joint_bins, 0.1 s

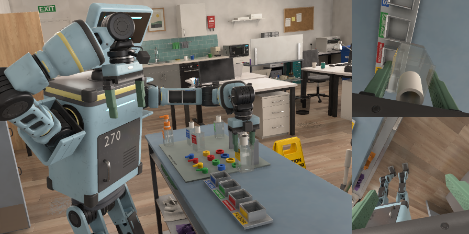R joints 146 50 -96 101 -55 112 -124, 361 -269 1335, 0 0 -100, 0 -100 0, 110. L joints 93 35 -74 86 -96 101 3, 520 208 1066, -1 0 -100, 72 69 -1, 55. Torso joints 505. Base. Camera 886 -922 1515, -49 84 -25, 87 48 -9

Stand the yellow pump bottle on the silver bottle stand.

128 128 128 128 128 128 128 255 129 114 126 113 125 125 129 106 128 128 128 128
